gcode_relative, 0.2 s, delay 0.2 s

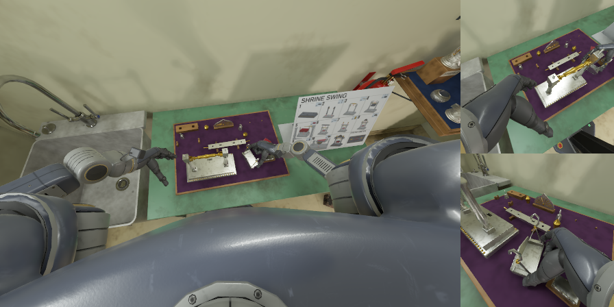R 349 -166 31, -20 54 -82, 94 34 -1, 61, tips 15 -5 125, 15 97 125, 7 44 72, -10 40 64, -21 39 57. L 288 187 208, -33 -40 -85, -94 14 30, 96, tips 15 12 123, 21 -106 124, 4 -106 125, -13 -107 122, -28 -104 102. Base. Head -9 67. Camera 89 -9 752, 38 -6 -92, -15 -99 0

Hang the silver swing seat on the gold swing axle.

T1 G91 G1 X3.5 Y1.1 Z14.8 A0.2 B-0.2 C1.0 S45.0
T1 M100 (middle) 0.0 0.0 -1.6
T1 M100 (ring) 0.0 0.0 -1.3
T1 M100 (little) -0.6 -0.6 -1.2
